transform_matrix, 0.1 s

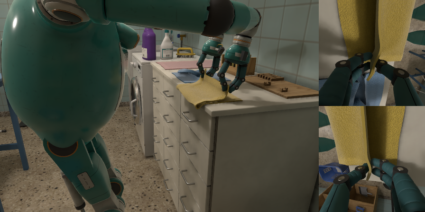R 500 -98 913, -23 -1 -97, 97 0 -23, 0, tips 0 -11 147, 12 6 147, -12 7 148. L 498 111 915, -25 0 -97, -97 -1 25, 0, tips 0 8 146, 12 -7 147, -12 -6 147. Base. Camera 98 -844 1133, 19 92 -34, 98 -20 -1
right matrix: -0.007 0.972 -0.233 0.500 1.000 0.005 -0.008 -0.098 -0.006 -0.233 -0.972 0.913; gripper: 0.000; thumb: 0.000 -0.011 0.147; index: 0.012 0.006 0.147; middle: -0.012 0.007 0.148
left matrix: 0.004 -0.967 -0.253 0.498 -1.000 -0.005 0.002 0.111 -0.004 0.253 -0.967 0.915; gripper: 0.000; thumb: 0.000 0.008 0.146; index: 0.012 -0.007 0.147; middle: -0.012 -0.006 0.147
base: 0.000 0.000 0.000

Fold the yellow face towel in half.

right matrix: -0.007 0.961 -0.275 0.520 1.000 0.005 -0.008 -0.098 -0.006 -0.275 -0.961 0.900; thumb: 0.000 0.007 0.139; index: 0.012 -0.006 0.142; middle: -0.012 -0.007 0.141
left matrix: 0.004 -0.955 -0.295 0.517 -1.000 -0.005 0.002 0.111 -0.004 0.295 -0.955 0.901; thumb: 0.000 -0.009 0.138; index: 0.012 0.006 0.142; middle: -0.012 0.005 0.142
